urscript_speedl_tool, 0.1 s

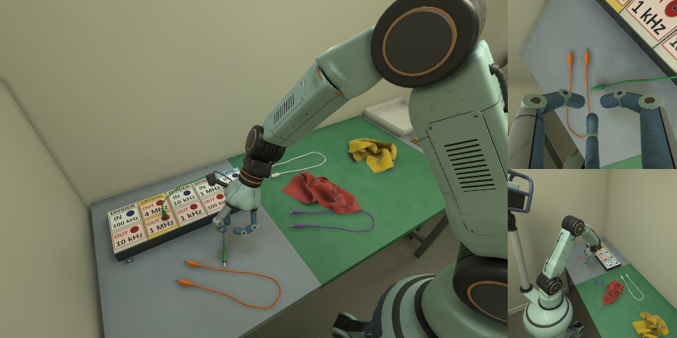R -61 564 398, -37 88 -31, 60 48 64, 25, tips 0 -21 132, 18 11 133, -18 10 133. Base. Camera 671, 1 66 75, 100 -1 0

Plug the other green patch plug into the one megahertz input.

speedl(in_tool([0.022, 0.014, 0.063, -0.03, -0.59, -1.01]), a=5)
rq_move(210)
set_thumb([0.000, 0.000, 0.000])
set_index([0.000, 0.000, 0.000])
set_middle([0.000, 0.000, 0.000])
set_base([0.000, 0.000, 0.00])
